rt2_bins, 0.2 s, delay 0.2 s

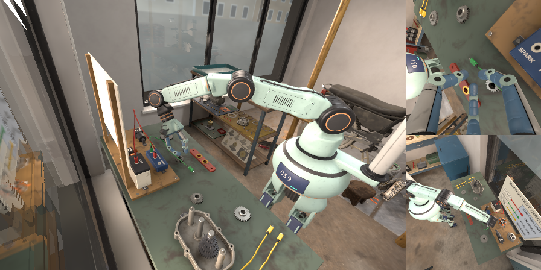R 461 -337 80, -16 59 -79, 19 -76 -62, 22, tips 0 -20 146, 16 9 146, -16 10 146. Base. Camera 818 234 613, -53 -65 -55, -81 58 9

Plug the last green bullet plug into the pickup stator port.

0 127 131 124 128 128 127 214 128 128 128 128 128 128 128 128 128 128 128 128
